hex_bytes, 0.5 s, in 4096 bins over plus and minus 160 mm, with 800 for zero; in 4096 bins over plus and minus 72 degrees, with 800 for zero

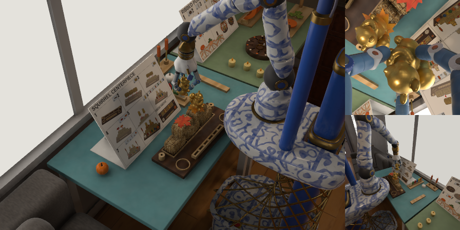R 42 1064 1268, -2 100 3, -94 -3 35, 37, tips 0 -26 146, 23 13 146, -24 13 146. Base. Camera 1320, 0 70 72, 100 1 0

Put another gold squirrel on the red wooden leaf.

BAB6ADAA27FE7FC984D74800800800800800800800800800800800800
